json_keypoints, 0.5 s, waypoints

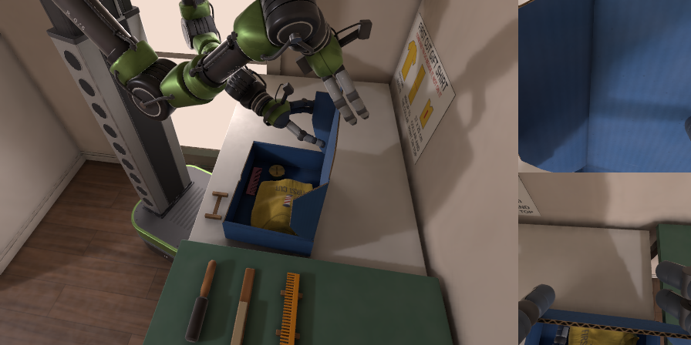R 693 -64 381, 57 18 -80, 43 -89 11, 75, tips 0 -47 146, 12 46 147, -12 46 147. L 607 39 210, 87 39 -30, 41 -91 0, 123, tips 0 70 145, 12 -70 147, -12 -69 147. Base. Camera 773 -562 730, -33 56 -76, 87 49 -2
{"right": {"points": [623.8, -85.6, 476.6, 672.1, -21.2, 375.7, 713.5, -106.5, 386.1], "thumb": [0.0, -46.6, 146.1], "index": [11.5, 45.9, 146.8], "middle": [-11.5, 45.9, 146.6]}, "left": {"points": [502.1, -8.4, 246.0, 636.0, -26.8, 210.3, 577.4, 103.9, 210.5], "thumb": [0.0, 70.5, 145.5], "index": [11.5, -70.2, 146.5], "middle": [-11.5, -69.5, 146.7]}, "base": [0.0, 0.0, 0.000]}

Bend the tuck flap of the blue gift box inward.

{"right": {"points": [586.8, -97.5, 466.3, 635.6, -33.9, 365.1, 676.4, -119.5, 376.0], "thumb": [0.0, -47.0, 145.2], "index": [11.5, 45.3, 146.5], "middle": [-11.5, 46.3, 146.6]}, "left": {"points": [502.3, -8.7, 246.2, 635.9, -26.9, 210.3, 577.9, 103.0, 210.7], "thumb": [0.0, 70.2, 145.5], "index": [11.5, -67.2, 147.5], "middle": [-11.5, -69.1, 146.9]}, "base": [0.0, -0.1, 0.000]}
